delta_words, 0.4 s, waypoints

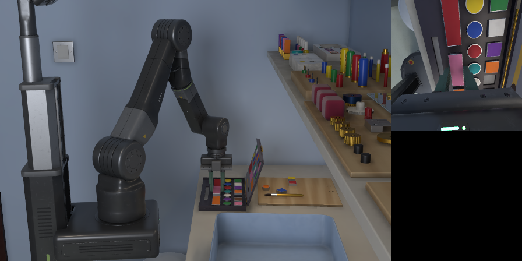R 64 699 1864, 0 100 0, 100 0 -7, 27. Base. Camera 731, 0 25 97, 100 2 0

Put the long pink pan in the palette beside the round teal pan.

R down 1 away 1 open 15 B500500500
